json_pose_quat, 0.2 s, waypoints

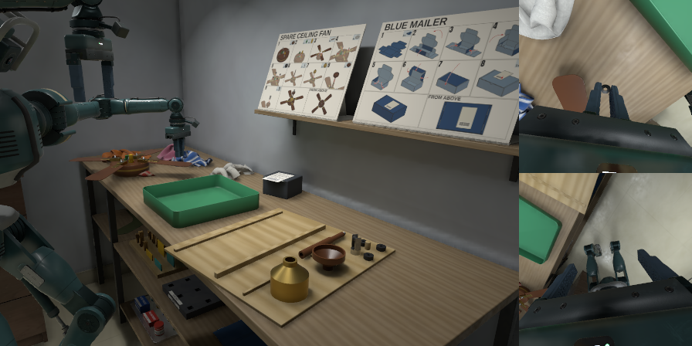R 402 -98 425, 0 0 -100, 0 -100 0, 110. L 342 621 131, 1 0 -100, -39 -92 -1, 16. Base. Camera 861 -893 477, -11 96 -26, 99 11 1
{"right": {"position": [0.402, -0.098, 0.425], "rotation": [0.001, 1.000, 0.000, 0.001], "gripper": 0.110}, "left": {"position": [0.342, 0.621, 0.131], "rotation": [0.002, -0.980, 0.198, -0.005], "gripper": 0.016}, "base": [0.000, 0.000, 0.000]}

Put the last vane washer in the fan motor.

{"right": {"position": [0.405, -0.100, 0.423], "rotation": [0.000, 1.000, -0.001, 0.000]}, "left": {"position": [0.344, 0.621, 0.131], "rotation": [0.002, -0.980, 0.198, -0.003], "gripper": 0.000}, "base": [-0.018, 0.007, 0.039]}
